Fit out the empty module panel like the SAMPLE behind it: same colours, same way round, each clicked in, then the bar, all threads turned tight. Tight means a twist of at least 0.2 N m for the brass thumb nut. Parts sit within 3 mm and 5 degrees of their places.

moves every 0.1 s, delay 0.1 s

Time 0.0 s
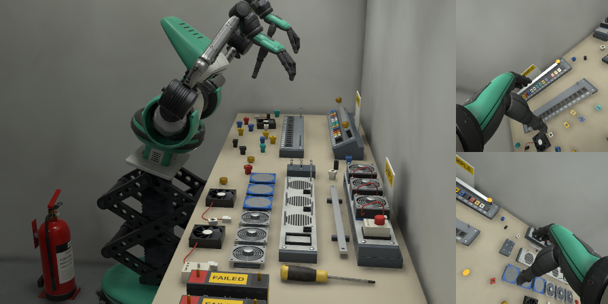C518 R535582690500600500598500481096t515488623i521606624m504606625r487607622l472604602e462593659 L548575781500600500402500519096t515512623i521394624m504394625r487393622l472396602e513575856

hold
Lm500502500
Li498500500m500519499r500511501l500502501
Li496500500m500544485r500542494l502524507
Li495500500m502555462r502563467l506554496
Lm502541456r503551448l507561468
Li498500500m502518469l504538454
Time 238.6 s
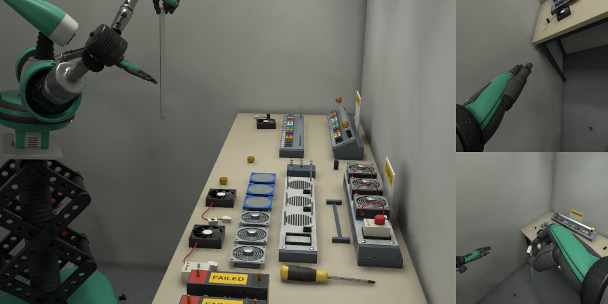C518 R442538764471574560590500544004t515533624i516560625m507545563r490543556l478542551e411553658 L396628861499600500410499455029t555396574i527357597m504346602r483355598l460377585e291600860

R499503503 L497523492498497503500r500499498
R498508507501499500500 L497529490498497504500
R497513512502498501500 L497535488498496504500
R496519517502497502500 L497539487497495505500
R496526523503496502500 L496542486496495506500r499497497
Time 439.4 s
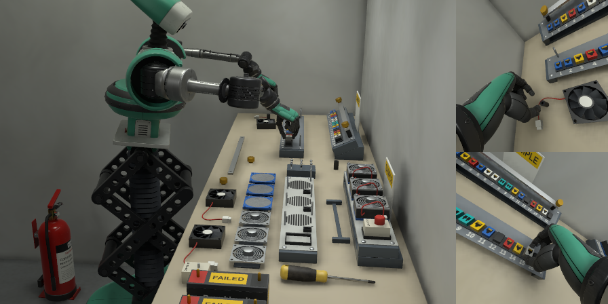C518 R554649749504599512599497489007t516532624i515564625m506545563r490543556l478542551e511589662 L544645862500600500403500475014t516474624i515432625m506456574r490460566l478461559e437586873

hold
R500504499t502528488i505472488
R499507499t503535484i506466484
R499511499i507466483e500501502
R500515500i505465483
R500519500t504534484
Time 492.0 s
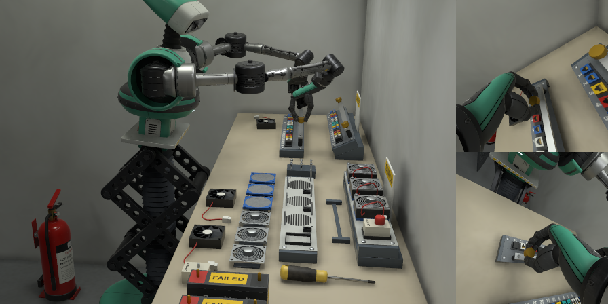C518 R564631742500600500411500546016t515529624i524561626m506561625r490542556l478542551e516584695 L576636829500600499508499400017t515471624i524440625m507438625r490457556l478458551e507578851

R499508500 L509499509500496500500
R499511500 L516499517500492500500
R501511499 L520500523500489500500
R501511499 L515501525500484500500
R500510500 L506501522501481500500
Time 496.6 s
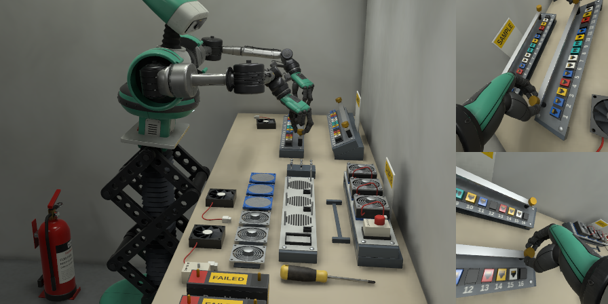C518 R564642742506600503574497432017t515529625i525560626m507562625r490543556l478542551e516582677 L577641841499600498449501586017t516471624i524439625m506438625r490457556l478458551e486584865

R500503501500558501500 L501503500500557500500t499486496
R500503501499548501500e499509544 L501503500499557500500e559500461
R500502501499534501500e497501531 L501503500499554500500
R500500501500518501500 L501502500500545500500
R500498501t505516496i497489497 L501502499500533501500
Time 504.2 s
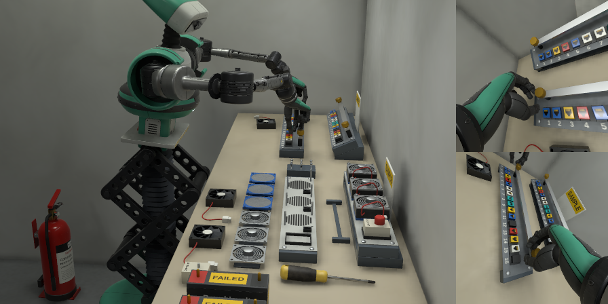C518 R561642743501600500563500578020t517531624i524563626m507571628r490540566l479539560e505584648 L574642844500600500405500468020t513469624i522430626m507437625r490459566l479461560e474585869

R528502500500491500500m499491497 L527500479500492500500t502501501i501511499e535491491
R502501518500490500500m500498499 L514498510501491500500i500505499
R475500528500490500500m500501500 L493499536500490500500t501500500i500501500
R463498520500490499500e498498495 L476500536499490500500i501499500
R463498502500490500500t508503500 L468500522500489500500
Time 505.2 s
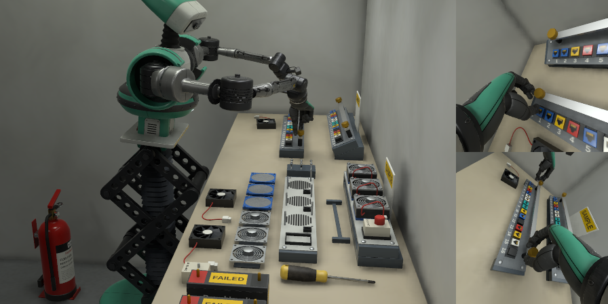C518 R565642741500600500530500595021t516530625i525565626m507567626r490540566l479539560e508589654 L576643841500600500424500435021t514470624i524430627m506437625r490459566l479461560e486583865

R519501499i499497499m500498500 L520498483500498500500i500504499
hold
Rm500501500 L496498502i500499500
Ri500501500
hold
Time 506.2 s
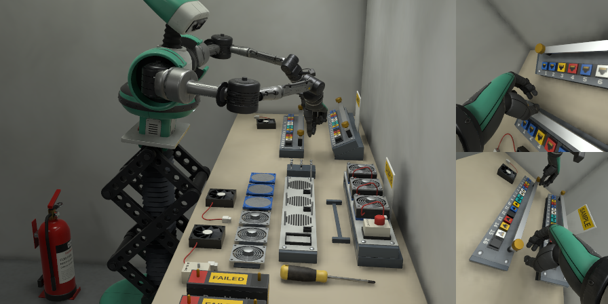C518 R572643740500600500527500596017t516531624i524563625m506563625r490540566l479539560e509590656 L583643835500600500426500433017t514469624i524437625m507437625r490459566l479461560e492581862

hold
R500500503500488500500t499496500i500503500m500503500 L502500503500489500500t501504500i500496500m500496500
R499500507500475500500t499491500i500509500m500509500 L503500506500475500500t501509500i500491500m500490500
R495501510499463500500t500490500i500510500m500510500 L501500510499463500500t500510500i500490500m500490500
R491501509499455500500t500493500e513503542 L497500513499454501500t500507500e528495481
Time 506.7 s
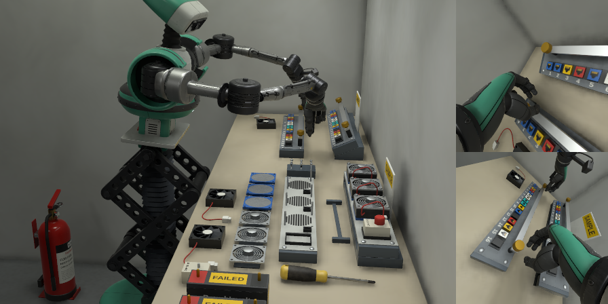C518 R572643742500600500504500600028t515525624i524569625m506569625r490540566l479539560e512593664 L584643837500600500444500417029t515475624i524431625m507431625r490459566l479461560e498581859

R486500506500450500500e511498545 L491500512500450501500e527495480
R483499501500451500500 L486499509501451501500e523499482
R485499496500458500500 L485499504501458501500e516501486
R489499494499468500500 L488499500500468501500
R495499496499482500500 L493499499500482500500
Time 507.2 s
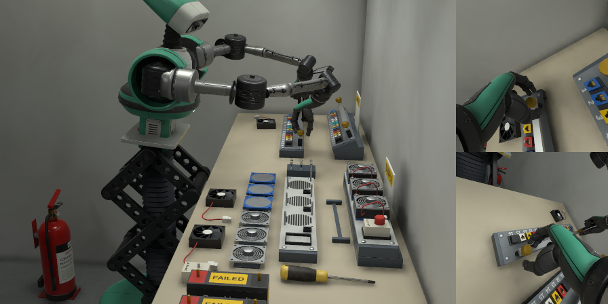C518 R565643743500600501430499571038t515520624i524574625m506574625r490540566l479539560e516592684 L579643841500600500522500402038t515480624i524426625m507427625r490459566l479461560e508580851

R498500498
hold
hold
hold
hold
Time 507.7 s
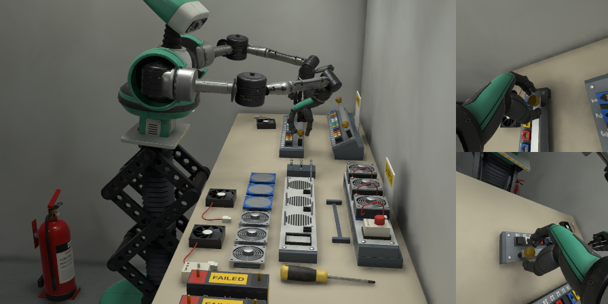C518 R564643742500600500423500564038t515520624i524574625m506574625r490540566l479539560e516592685 L578643841500600500531500405038t515480624i524426625m507427625r490459566l479461560e508581850

L500499499
R499499500
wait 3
R500500499t500506500i500495500m500495500 L499500500t500494500i500504500m500505500
hold
R500500499t500506500i500495500m500495500 L499500500m500505500
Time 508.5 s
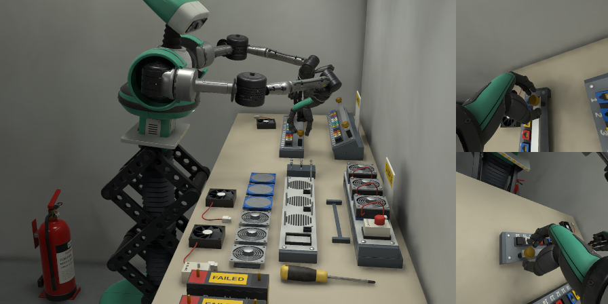C518 R564643742500600500423500564033t515523625i524571625m506571625r490540566l479539560e516592685 L578643841500600500531500405033t515477624i524428625m507429625r490459566l479461560e508581850

Rt500505500i500495500m500495500 Lt500496500i500504500m500505500
Rt500504500i500495500m500495500 Lt500496500m500505500
Rt500504500i500495500m500495500 Lt500496500i500504500m500505500
Rt500499500i500495500m500495500 Lt500496500i500504500m500505500
Ri500495500m500499500 Lt500501500m500501500
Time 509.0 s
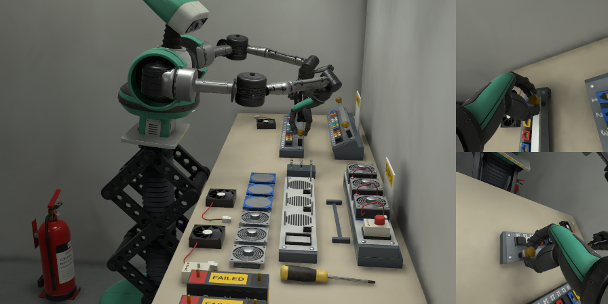C518 R564643742500600500423500564021t515528625i524564626m506564626r490540566l479539560e516592685 L577643841500600500531500405022t515471625i524434625m507436626r490459566l479461560e508581850

R500500500500504500500t501508498i499497499m500497498 L500500500500505500500i500504501
R500500500500510500500t502522493i499493497m500492496r500500498l500500498 L500500500500510500500i500504500
R500500499500515500500t503530488i498488495m499488494r500500497 L500500500500515500500i500505500
R499499500501518500500t502523492i498490497m499490496l501500497 L500499500500518500500t500492499i499503499m500504499l500500499
R499499500501520500500m499489496r500500497 L499499500500520500500t501481494i498508497m499510496r500500497l500500498
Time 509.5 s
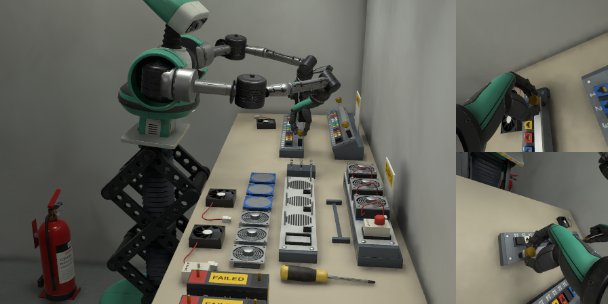C518 R564643742500600500434500575017t514531624i524562625m506563625r490540564l479539558e515593677 L577643841500600500515500401021t515473625i524438626m507436626r490459566l479461560e505581853

R500499501500521500500t504525491i498489496m500487494r500500497l501500498 L499499500500521500500t501480494i498509497l500500497
R500499501500521500500t506528489i498488495m499485493l500500498e495498476 L500499500500521500500t501479493i499511496m499510495r500500497
R500499501500521499500t507531488i498487495m499484493r500500497l500500498 L500499500500520500500t499477492i498513495m500511495r500500497l501500497
R500498500501520499500t507531487l500500498 L500499501500520499500t498474490i498514495m500512495r500500497
R501498501501520500500t508531487r500501497l500501498 L500499501500520499500t497472488i498516494m500512494r500500497l501499498
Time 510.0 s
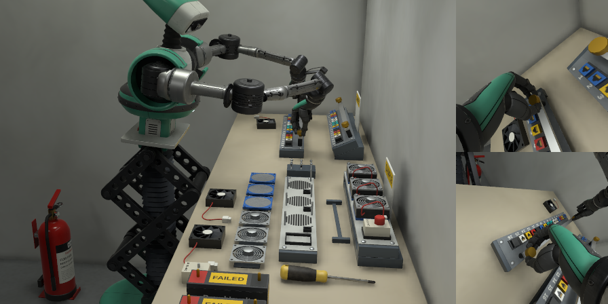C518 R564643742500600499466501594016t512531624i524560625m506563625r490540560l479540555e512593665 L577643841499600500479500402016t520470624i523438625m506439625r490459562l479461556e497581859

R501499501501521500500l500501498 L500499500500521500500t496470487m500512494r500500497l500500498
R501498501500520500500 L500499500500520500500t493470488m500511495l500500498
R501498501500515500500 L501498500500515499500r500499497l500500498
R501498501500510500500t509531487m499483492r500501499l500501499 L501499500500510499500t491471488l500499498
R501498500500508500500 L500499501500508500500
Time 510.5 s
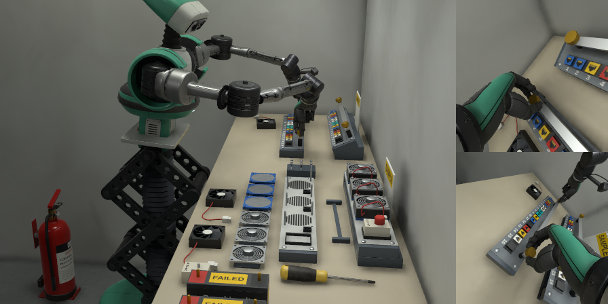C518 R563643742500600500497500600016t511531624i524560624m506564625r490541557l479541552e509593658 L577643841500600500450500414013t523468624i525439625m506440625r491459558l479460553e491583863

R501498500500507500500 L500499501500508500500t489472487r499499499l500499499
R501498500500507499500t511531487r499501499l500501499e498493494 L500499501500507500500
R501498500500507499500 L500499501500507500500
Lt488471487r500499499l500499499
R501498500500502500500
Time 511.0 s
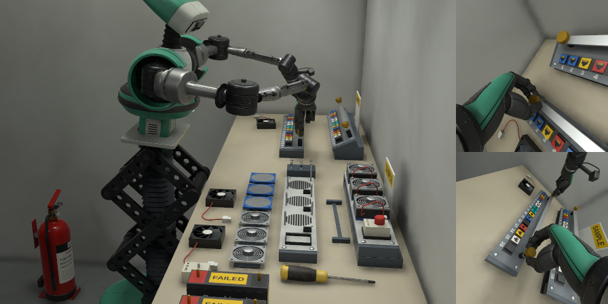C518 R563643742500600500509500600016t511531624i524560624m507564625r490542556l478542551e509591655 L577643841500600500440500420014t523469624i525439625m506440624r490458557l478459551e488583864

Rt512531487r500501500 Lt487471487
hold
R501499501500502500500 L501499501500502500500
R501499501500509500500 L501499501500509500500
R501498500500516500500t512531486 L501499501500516500500
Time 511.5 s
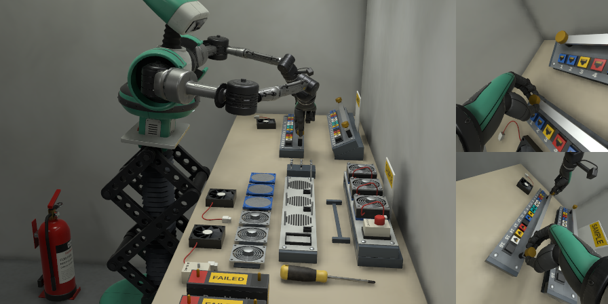C518 R563643742500600500510500600016t513531624i524560624m507564625r490543556l478542551e509591655 L577643841499600500439500421014t515469624i526439625m506440624r490457556l478458551e488583864

R501498500500520500500 L501499501500520499500
R501499500500519500500 L501499501500520499500
R501498501500513500500 L501498500500513500500
Lm500509496
hold
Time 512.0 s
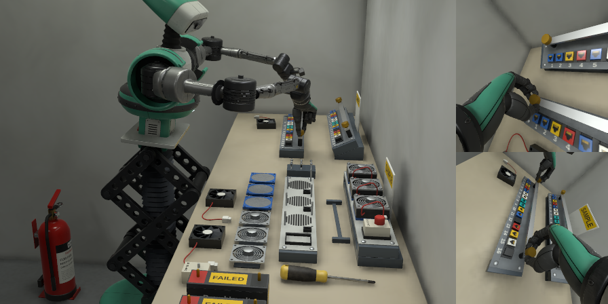C518 R563643742500600500537500593016t514531624i524559624m507564625r490543556l478542551e507588651 L577643841499600500419500441015t515469624i526438625m506441624r490457556l478458551e481584867

hold
R500500500500500500500 L500500500500500500500
hold
Rm499481491
Lt496471487i496517493
R500500500500500500500 L500500500500500500500
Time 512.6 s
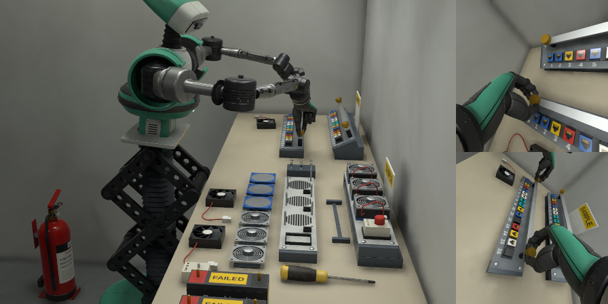C518 R563643742500600500537500593015t514531624i524559624m508564625r490543556l478542551e507588651 L577643841500600501420500441015t515469624i526438625m506441624r490457556l478458551e481584867

hold
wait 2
Rt508522492i498492497m498486494 Lt497479493i496512496m500506497
R501498500t503507498i499498499m499496498 L501499500500502500500t499494498i499504499m500502499
R501498500500502500500t500499500i500501500m500501500 L502498500499503500500t500501500i501500500m500499500
R501498500t500499500i500501500m500501500 Lt499501500i501499500
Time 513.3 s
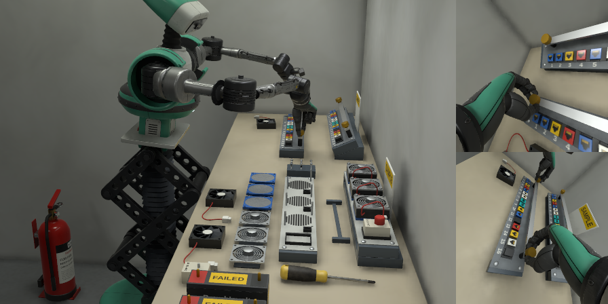C518 R563643742500600500536500593017t514530624i524560625m508565625r490543556l478542551e507588651 L577643841499600501419500441016t516470624i525437625m505441625r490457556l478458551e481584867

Rt501499500i500502500m500502500 L501498500t499501500i500498500m500497500
Rt501499500i500502500m500502500 Lt499501500i500497500m500497500
Rt501494500i500507500m500505500r500499502l500499501 Lt499505499i500494500m500492500r500501502l500501501
Rt501490500i500512500m499507500r500498503l500499502 Lt499509500i499491500m501487500r500501504l500502504
Rt500493500i499511500r500497505l501498505 Lt500507500i498493500l501503504
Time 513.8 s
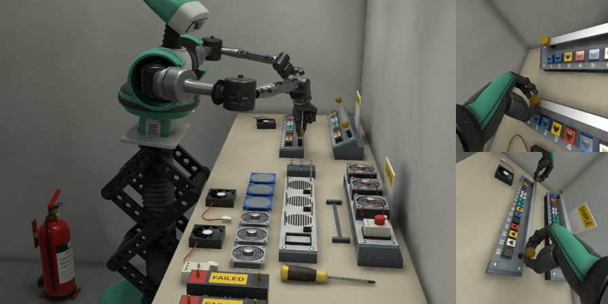C518 R564643742500600500538500593027t515525624i524566625m508570626r490542557l478542551e507588651 L577643841500600500418500442027t515475624i526432625m505434625r490458557l478459551e481584867

Ri499505501m499503500r500499506l501499503 Lm501495501r500501506l501501505
Rm499500500r500500504l501498505 Lt501500500
Rm499500500r500501503 Lr500500503l500500502
R500499500r500500502l500499504 Lt500499500r500500502l500500502
R500498500r500500502l500500502 L500498500r500500502
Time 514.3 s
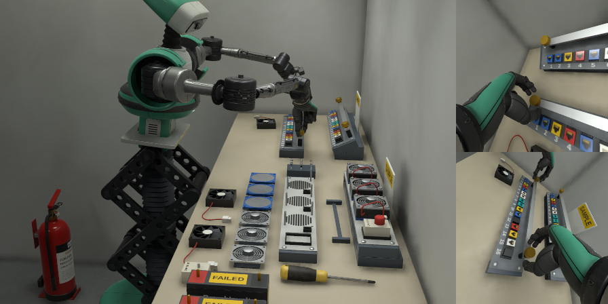C518 R564643742500600500538500593039t515520624i523573626m506574626r490541564l479539558e507588651 L577643841500600500418499442038t515480624i524427625m506426626r490459563l478461557e481584867

R500496500 L500496500l500500502
R499491500r500499501 L500491500r500500502
R498486500 L498486500r500501501
R496478500 L495478500
R492472501 L492472501
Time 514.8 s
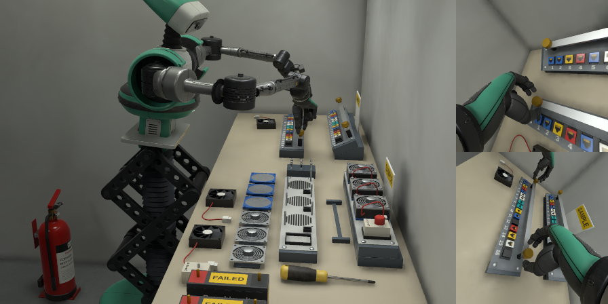C518 R563639742500600500538500593039t515520624i523573626m506574626r490540566l478539559e506586651 L577638841500600500419500442038t515480624i524427625m506426626r490460566l478461559e480584867

R488469502 L489469501
R487472501e497484496 L487472502
R489479501 L489479501
R492486501 L492487501
L496494500
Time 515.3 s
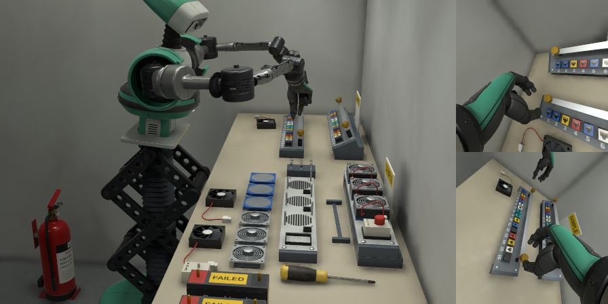C518 R558625743500600500538500593039t515520624i523573626m506574626r490540566l478539559e505579649 L572625842500600500419500442038t515480624i524427625m506426626r490460566l478461559e475584869

R499498500
hold
L500500500
hold
hold
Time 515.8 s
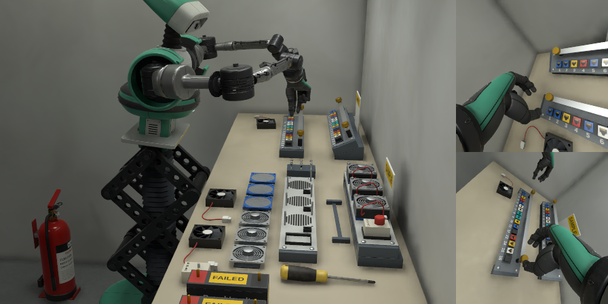C518 R558624743500600500538500593039t515520624i523573626m506574626r490540566l478539559e505579649 L571624842500600500418499442038t515480624i524427625m506426626r490460566l478461559e475584869

hold
hold
hold
hold
hold
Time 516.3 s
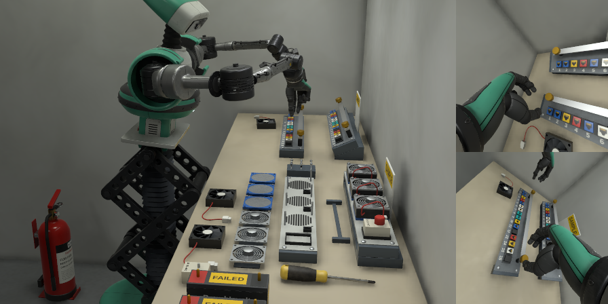C518 R558624743500600500538500593039t515520624i523573626m506574626r490540566l478539559e505579649 L571624842500600500418499442038t515480624i524427625m506426626r490460566l478461559e475584869

done
